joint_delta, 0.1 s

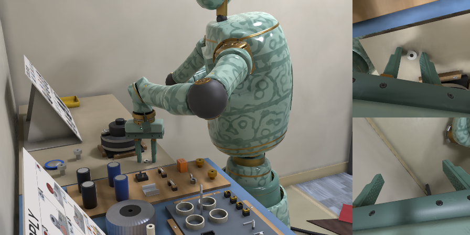R joints 57 22 123 126 83 131 -22, 34 -523 752, -2 -1 -100, 0 100 -1, 110. L joints 87 75 -89 133 108 -100 -5, 374 305 834, 0 0 -100, 100 -8 0, 34. Torso joints 236. Base. Camera 269 1375 1328, 1 -95 -32, -100 0 -3

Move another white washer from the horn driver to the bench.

L532505516509555463501500 B500500500
